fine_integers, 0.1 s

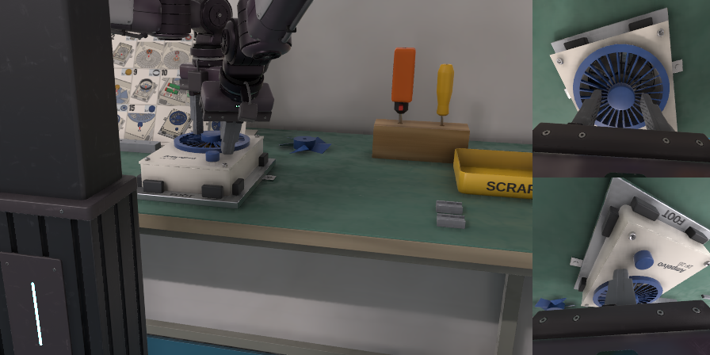R 247 -99 81, 37 29 -88, -52 85 7, 0. L 324 -42 88, 0 0 -100, -34 -94 0, 56. Base. Camera -676 -403 337, 92 24 -31, 25 -97 0
24693,-9876,8118,-6947,25821,2655,0,32445,-4230,8842,-30940,5371,28,5565,0,0,0

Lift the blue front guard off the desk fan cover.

24626,-9882,7236,-6959,25823,2649,0,32425,-4256,8408,-30950,5373,-4,5565,4,1,-1
